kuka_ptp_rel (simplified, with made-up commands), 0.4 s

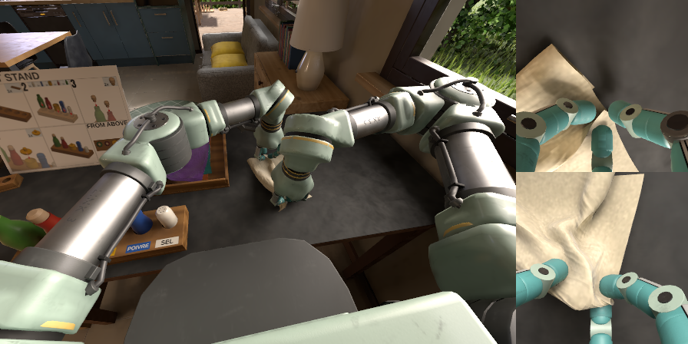R joints 95 36 -91 140 -134 112 67, 370 -135 59, 21 -1 -98, -98 0 -21, 21, tips 0 -39 147, 8 2 145, -8 3 146. L joints 89 -12 -92 56 -134 100 44, 585 -129 18, 23 2 -97, 97 11 23, 13, tips 0 15 147, 13 -7 146, -13 -7 146. Torso joints 246. Base. Head -10 48. Camera 104 -16 479, 65 -11 -75, -17 -98 0

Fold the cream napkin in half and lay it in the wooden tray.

R: GRIP(6.3)
L: GRIP(4.7)
L: SET_index({index_x -6.4, index_y 3.1, index_z -1.1})
L: SET_middle({middle_x 5.9, middle_y 3.0, middle_z -1.1})
